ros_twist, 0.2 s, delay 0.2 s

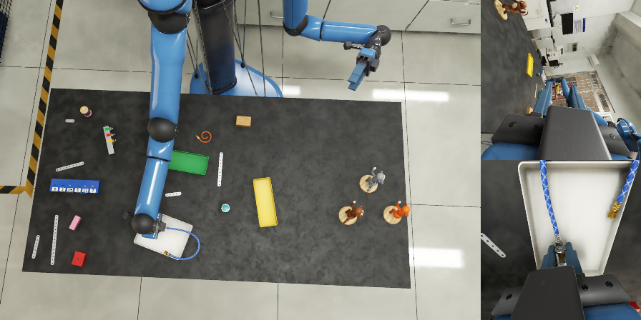R 521 -593 20, 0 0 -100, 78 -63 0, 21. L 438 275 247, 50 -87 3, -29 -13 95, 34. Base. Camera 734 -350 1516, -19 11 -98, 48 88 0

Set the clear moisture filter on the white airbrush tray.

right_twist: {linear: {x: 0.000, y: 0.000, z: 0.000}, angular: {x: 0.00, y: 0.00, z: 0.00}}
right_gripper: {position: 0.044}
left_twist: {linear: {x: 0.000, y: 0.000, z: 0.000}, angular: {x: 0.00, y: 0.00, z: 0.00}}
left_gripper: {position: 0.034}
cmd_vel: {linear: {x: 0.000, y: 0.000}, angular: {z: 0.00}}
